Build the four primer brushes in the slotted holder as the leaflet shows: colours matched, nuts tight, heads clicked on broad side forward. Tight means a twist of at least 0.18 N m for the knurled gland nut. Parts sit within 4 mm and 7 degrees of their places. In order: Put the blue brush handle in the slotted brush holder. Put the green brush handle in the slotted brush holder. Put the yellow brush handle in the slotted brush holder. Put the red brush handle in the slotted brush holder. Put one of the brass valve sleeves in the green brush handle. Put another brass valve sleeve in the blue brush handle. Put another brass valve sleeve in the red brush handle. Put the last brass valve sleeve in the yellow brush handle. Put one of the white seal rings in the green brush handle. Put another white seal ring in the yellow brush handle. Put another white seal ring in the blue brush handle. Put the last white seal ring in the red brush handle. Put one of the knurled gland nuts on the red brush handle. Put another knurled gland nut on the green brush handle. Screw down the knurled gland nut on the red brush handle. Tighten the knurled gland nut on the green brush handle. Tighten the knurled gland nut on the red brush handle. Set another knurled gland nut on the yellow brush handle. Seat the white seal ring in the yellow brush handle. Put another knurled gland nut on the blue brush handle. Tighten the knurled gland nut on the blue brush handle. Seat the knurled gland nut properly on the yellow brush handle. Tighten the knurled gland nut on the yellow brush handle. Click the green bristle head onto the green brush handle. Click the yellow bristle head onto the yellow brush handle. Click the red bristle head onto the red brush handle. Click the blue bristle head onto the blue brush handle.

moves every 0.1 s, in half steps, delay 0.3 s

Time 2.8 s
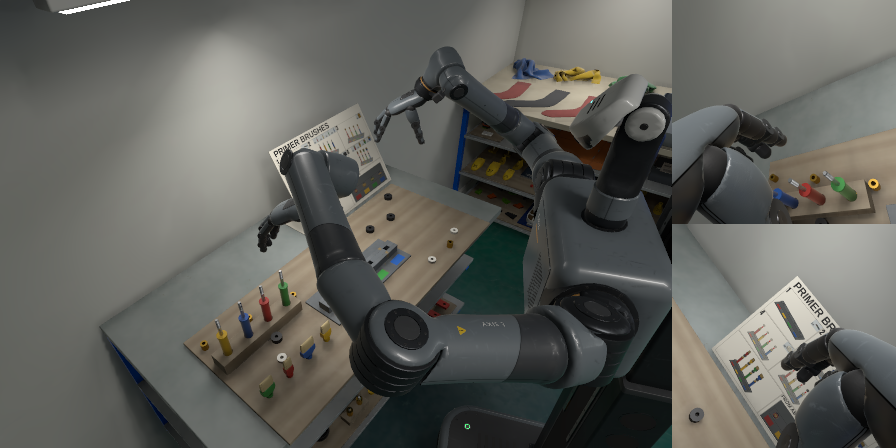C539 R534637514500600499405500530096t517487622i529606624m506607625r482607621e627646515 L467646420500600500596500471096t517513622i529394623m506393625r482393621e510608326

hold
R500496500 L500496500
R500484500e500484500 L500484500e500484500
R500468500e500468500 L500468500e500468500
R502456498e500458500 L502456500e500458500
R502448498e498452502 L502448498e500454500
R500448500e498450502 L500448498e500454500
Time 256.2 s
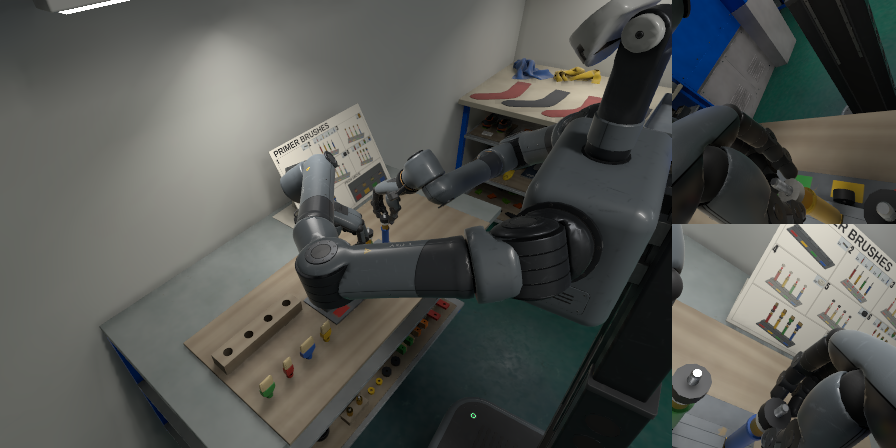C539 R522678479500600500434500575022t516526623i525568625m506563623r487542557e617645506 L495679449500600500400500492018t517471623i525434625m506438624r486457556e489618367

R498500502498398500500r500499506 L498500500500408500500i500499500r500501505e504472427
R500498502498404500500r500499505e496424522 L500500500502412500500r500501505
R502498502498408500500m500501500 L502500500502416498500m500499500r500501505e512508449
R500498502498410500500r500500502 L504498501502418498500e521556455
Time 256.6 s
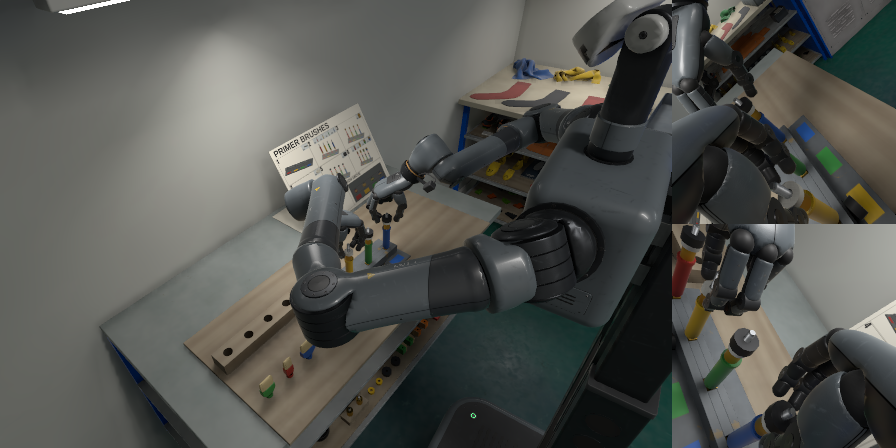C539 R523678479501600501400501495033t517522623i526573624m506571624r487541562e630626515 L495679449499600499438499422032t517478623i526429624m506429624r487458561e489614345

R498500502498406500500 L500500502502414500500e525572468
R496498499498398500500 L498498502502408500500
R496498497498394500500 L498500502502402500500
R498498498498392500500 L499498504502400502500
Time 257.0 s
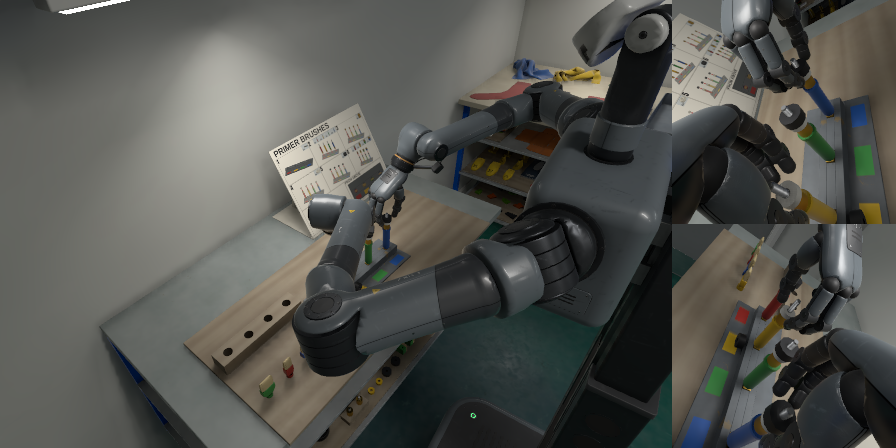C539 R523678479501600501426501433034t517522623i526573624m506572624r487540566e622617518 L495679449500600499495499400034t517478623i526428625m506428624r487459566e492622336

R500498498498390498500 L499498504502400502500
R500498498500390498500e401496472 L500498502500402502500
R498498498500416498500 L500498500500424502500
R498498498500460498500 L500498500500462502500
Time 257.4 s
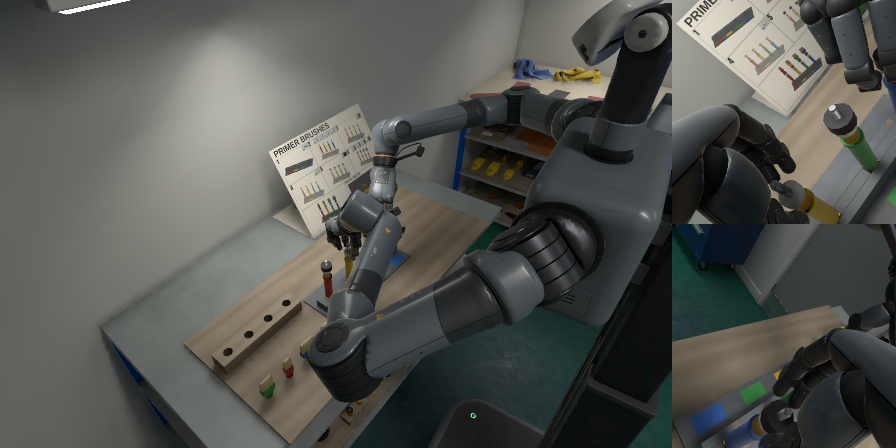C539 R522678479500600500485500401034t517522623i526573624m506572624r487540566e609620516 L494680449501600499555499417034t517478623i526428625m506428624r487459566e495632339

R502498498
R502498498500498500500
hold
R500500500
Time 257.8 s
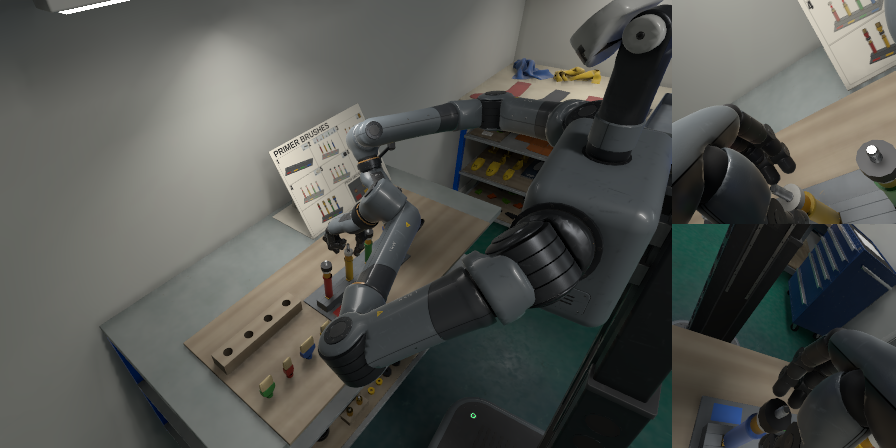C539 R522678478500600500542500409034t517522623i526573624m506572624r487540566e594620511 L494679449500600500590500456034t517478623i526428625m506428624r487459566e498642350

R500502502t500504500i500496500m500496500 L500492502
R501502504 L500476500
R503500505t500504500m500496500 L500464500e491484502
Rt500503500i500496500m500496500 L500458500e489480504
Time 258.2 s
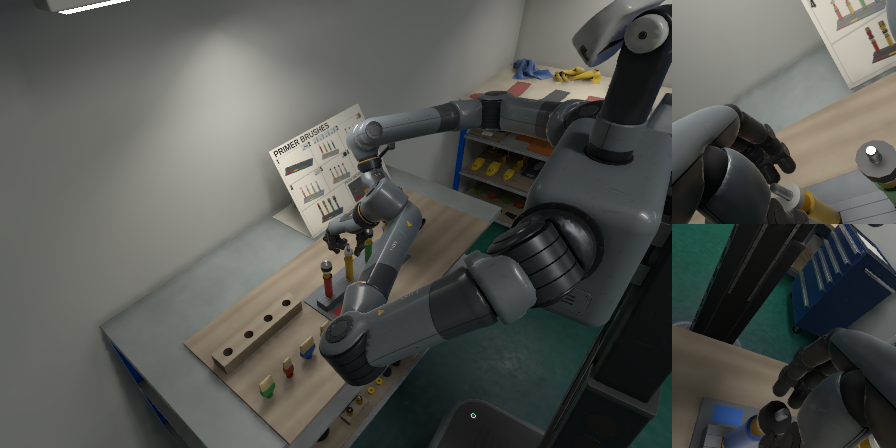C539 R522678478500600500543500410034t517522623i526573624m506572624r487540566e594620511 L494679449500600500590500456034t517478623i526428625m506428624r487459566e498641350

Rt500503500m500496500 L500458500
Rt500503500i500496500m500496500 L500464498
Rt500501500i500496500m500496500 L500472500
Rt501504499i500498500m500498499
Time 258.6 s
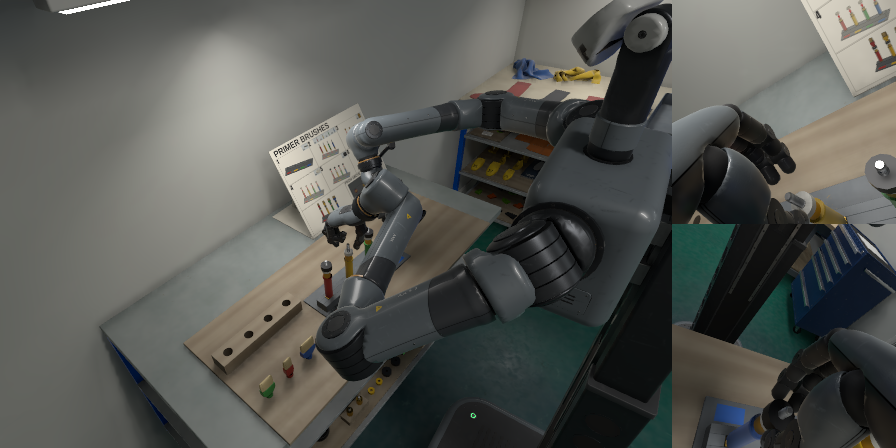C539 R522678479500600500543500410024t517526623i525568624m506567624r487540566e595620511 L494671450500600500590500456034t517478623i526428625m506428624r487459566e496638351

R500500500500506500500t502518495i499493498m500493497r500500498
R500500500500514500500t504531488i499487495m500487494r500500497 L500500500
R500500500500532500500t504534486i499484494m500485493
R502500500500554500500t504533486i499482494m500484493r500500497e545492519
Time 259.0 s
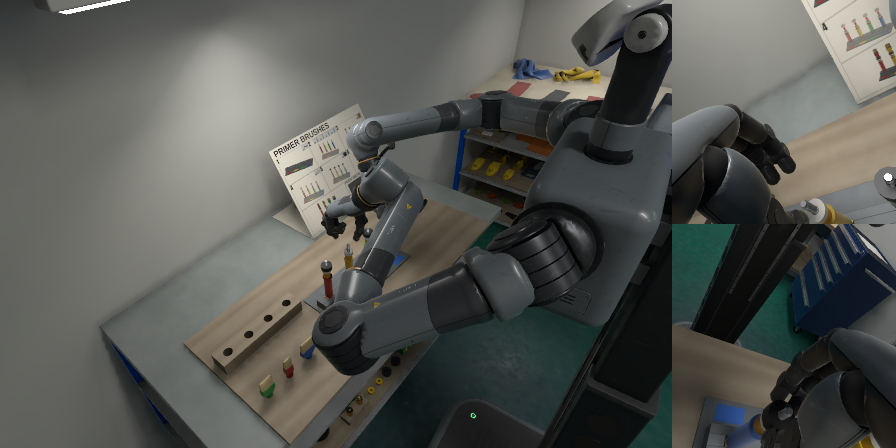C539 R522678479500600500543500410022t517526624i525565625m506564624r487540566e595620511 L494667449500600500590500456034t517478623i526428625m506428624r487459566e495637352

R502498500500568500500r500500497
R502498500500572502500
R500500500500572502500r500500497
R500500500500572502500
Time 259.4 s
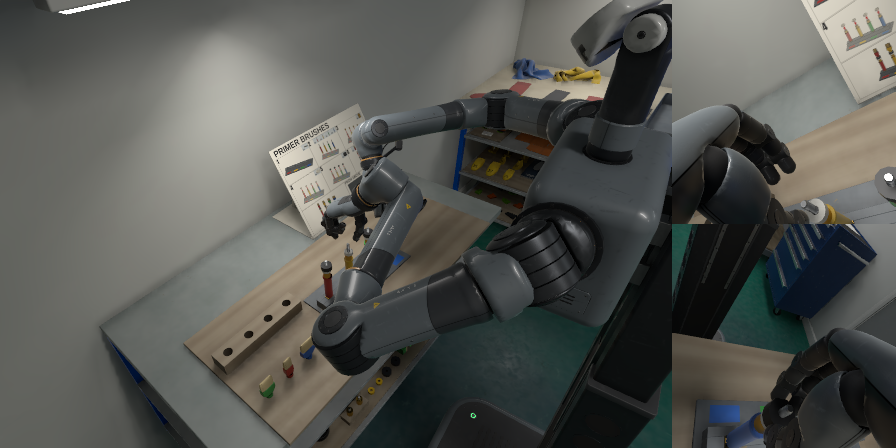C539 R522678479501600500513500401017t516530623i525565624m506563624r487540563e603619514 L494667449500600500590500456034t517478623i526428625m506428624r487459566e495637352

R500500500500574502500
R500500500500574500500t506532486r500501498e557476509
R500500500500572500500
R500500500500572502500
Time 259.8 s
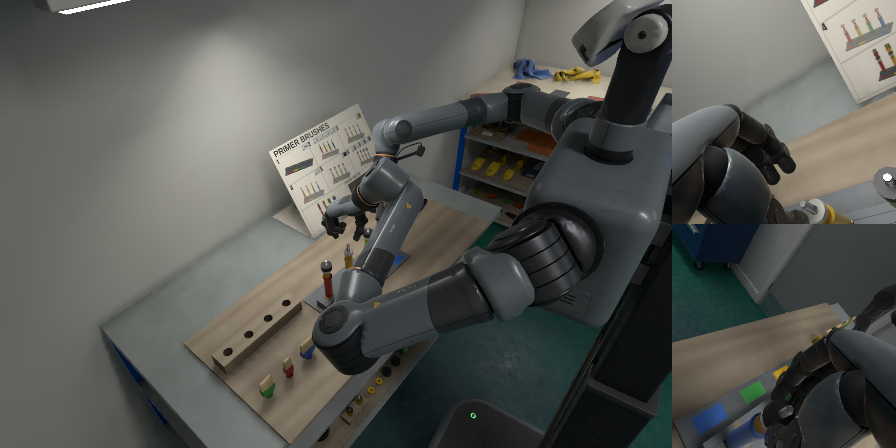C539 R522678479500600500460500408017t515530623i525565624m506563624r487540559e617617517 L494667449500600500590500456034t517478623i526428625m506428624r487459566e495637352

R502500498500574502500t507532486r500501499
R502500498500574502500
R500498498500566502500
R498498500500554502500
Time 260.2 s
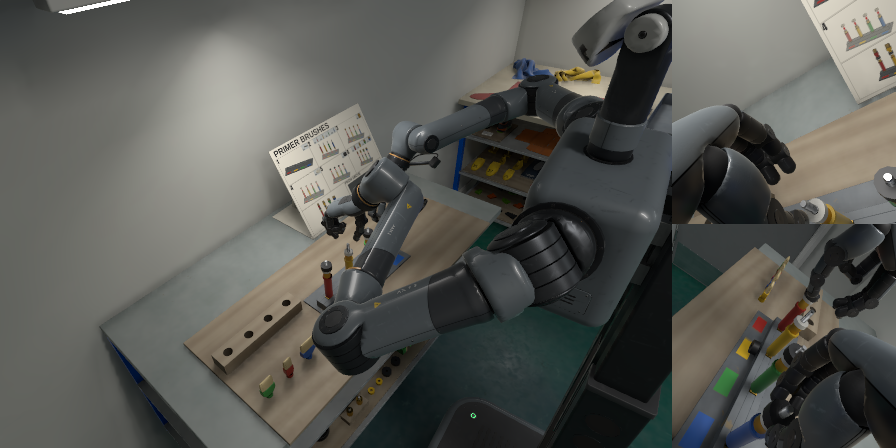C539 R522678479501600500422501437017t514530623i525565624m506563624r487541558e624614518 L494667449500600500590500456034t517478623i526428625m506428624r487459566e495637352

R498498500500546502500t510533486i499484494m500483492r500501499
R500498500500544500500
R500498502500544500500
R500498502502542500500t511533486i499488495m500481491
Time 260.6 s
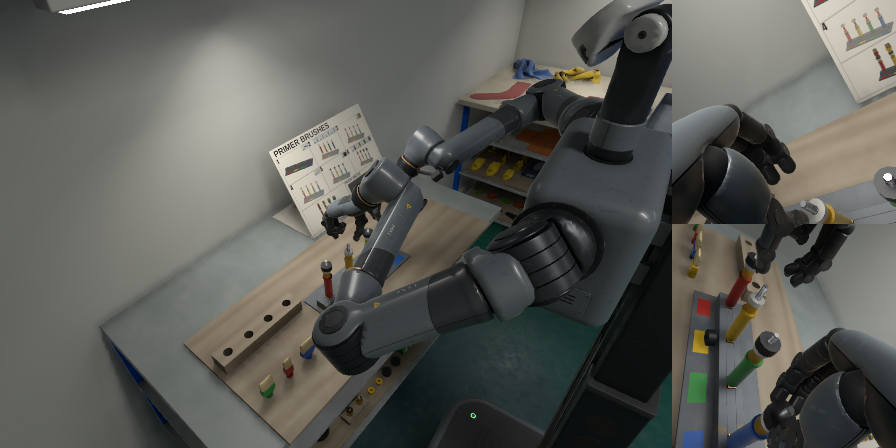C539 R523678479500600499401500484018t512530623i525563624m506565624r487542557e630619517 L494667449500600500590500456034t517478623i526428625m506428624r487459566e495637352

R500498502502542500500
R500498500500544500500
R500498500500534500500
R500498502500518500500
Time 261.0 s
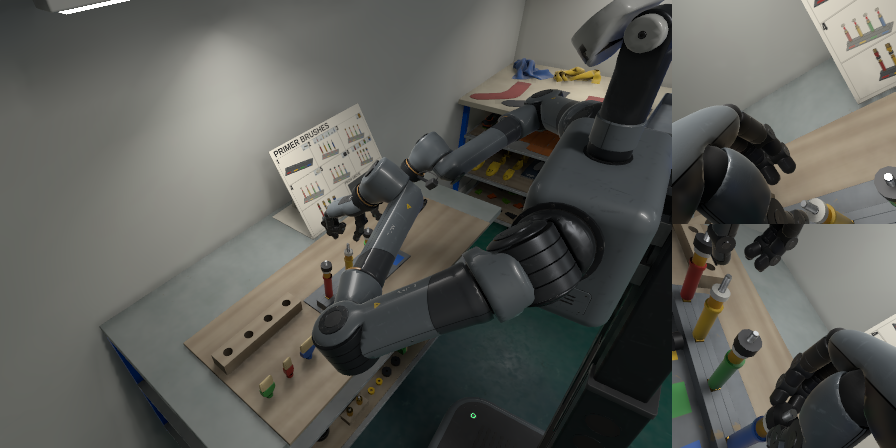C539 R523678479500600500401500511017t513530623i525561623m506565625r486543556e629624516 L494667449500600500590500456034t517478623i526428625m506428624r487459566e495637352

R500498502500506500500
Rt512534486i499490497m500480491
hold
hold
